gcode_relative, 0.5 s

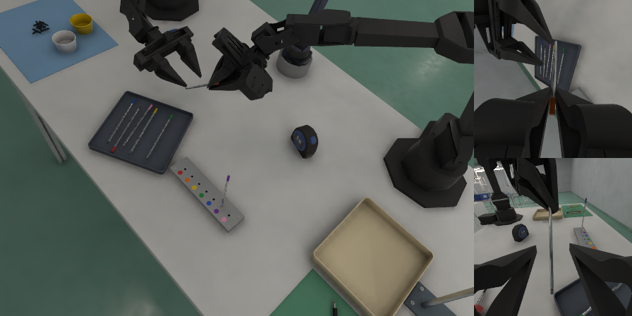R 366 -83 144, 6 95 -30, 100 -8 -3, 42. L 377 -12 182, 43 -48 -76, -34 69 -63, 4. Camera 785 295 713, -48 -25 -84, -63 77 14

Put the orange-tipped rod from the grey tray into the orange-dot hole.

T1 G91 G1 X-9.3 Y-15.0 Z7.4 A-12.3 B-13.9 C18.2 S66.0
T2 G91 G1 X40.5 Y30.6 Z-2.9 A20.5 B-7.6 C-19.7 S0.0
